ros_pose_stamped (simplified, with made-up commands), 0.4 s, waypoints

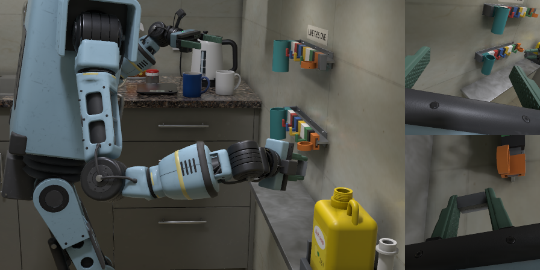R 470 -417 142, 86 43 -28, 23 18 96, 35. L 456 264 370, 59 -80 -7, -80 -59 -9, 110. Base. Camera -166 -1626 572, 30 92 -25, 95 -30 2
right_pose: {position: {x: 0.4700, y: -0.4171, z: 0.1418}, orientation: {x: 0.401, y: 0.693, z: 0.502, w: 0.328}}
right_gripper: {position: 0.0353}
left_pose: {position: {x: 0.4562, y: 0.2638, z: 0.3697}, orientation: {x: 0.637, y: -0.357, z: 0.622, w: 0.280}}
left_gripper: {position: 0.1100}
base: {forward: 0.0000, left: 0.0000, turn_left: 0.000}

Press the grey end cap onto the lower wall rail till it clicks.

right_pose: {position: {x: 0.4699, y: -0.4177, z: 0.1421}, orientation: {x: 0.091, y: 0.797, z: 0.328, w: 0.500}}
right_gripper: {position: 0.0000}
left_pose: {position: {x: 0.4562, y: 0.2639, z: 0.3697}, orientation: {x: 0.637, y: -0.358, z: 0.622, w: 0.280}}
base: {forward: 0.0001, left: 0.0001, turn_left: 0.000}
